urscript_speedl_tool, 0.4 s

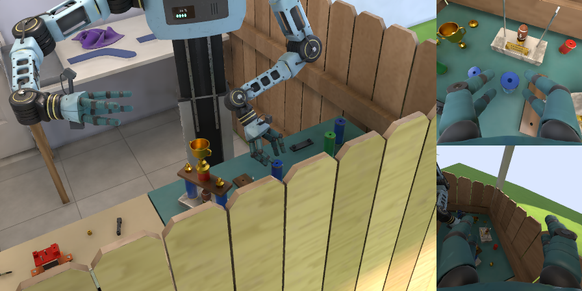R -270 539 843, 100 7 -2, 0 -35 -94, 112, tips 19 -66 131, 19 66 131, -19 66 131, -19 -66 131. L 110 914 1077, 51 72 -47, -67 -2 -74, 46, tips 19 31 131, 19 -31 131, -19 -31 131, -19 31 131. Base. Camera 1035, -5 62 78, 100 8 0

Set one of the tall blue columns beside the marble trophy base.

speedl(in_tool([0.001, -0.001, 0.000, 0.00, 0.00, 0.00]), a=5) # right
rq_move(0) # right
set_thumb([0.000, 0.000, 0.000]) # right
set_index([0.000, 0.000, 0.000]) # right
set_middle([0.000, 0.000, 0.000]) # right
set_ring([0.000, 0.000, 0.000]) # right
speedl(in_tool([-0.002, -0.002, 0.002, 0.00, 0.00, 0.00]), a=5) # left
rq_move(150) # left
set_thumb([0.000, 0.000, 0.000]) # left
set_index([0.000, 0.000, 0.000]) # left
set_middle([0.000, 0.000, 0.000]) # left
set_ring([0.000, 0.000, 0.000]) # left
set_base([0.000, 0.000, 0.000])
